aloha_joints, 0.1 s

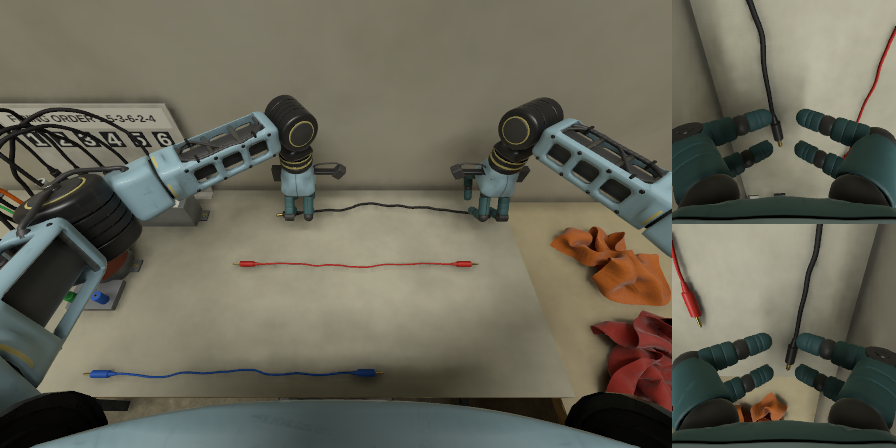R joints 60 53 -67 88 73 -89 31, 506 -310 47, -3 0 -100, 100 -1 -3, 20, tips 19 -18 109, 19 19 109, -19 19 109, -19 -18 109. L joints 67 21 -76 79 69 -92 55, 508 73 46, -3 0 -100, -100 0 3, 20, tips 19 18 109, 19 -18 108, -19 -19 109, -19 18 108. Torso joints 735. Base. Head 0 57. Camera 125 -1 571, 54 0 -84, 0 -100 0
[1.166, 0.365, -1.327, 1.380, 1.206, -1.603, 0.962, 0.18, 0.019, 0.018, 0.109, 0.019, -0.018, 0.108, -0.019, -0.019, 0.109, -0.019, 0.018, 0.108, 1.042, 0.934, -1.161, 1.528, 1.280, -1.553, 0.542, 0.18, 0.019, -0.018, 0.109, 0.019, 0.019, 0.109, -0.019, 0.019, 0.109, -0.019, -0.018, 0.109, 0.735, 0.000, 0.000, 0.000, 0.002, 0.993]

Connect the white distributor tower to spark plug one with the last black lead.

[1.166, 0.351, -1.334, 1.359, 1.183, -1.579, 0.957, 0.19, 0.019, 0.019, 0.110, 0.019, -0.019, 0.109, -0.019, -0.020, 0.109, -0.019, 0.019, 0.109, 1.040, 0.916, -1.163, 1.510, 1.259, -1.526, 0.542, 0.19, 0.019, -0.018, 0.110, 0.019, 0.018, 0.109, -0.019, 0.018, 0.110, -0.019, -0.018, 0.109, 0.735, 0.000, 0.000, 0.000, -0.001, 0.993]
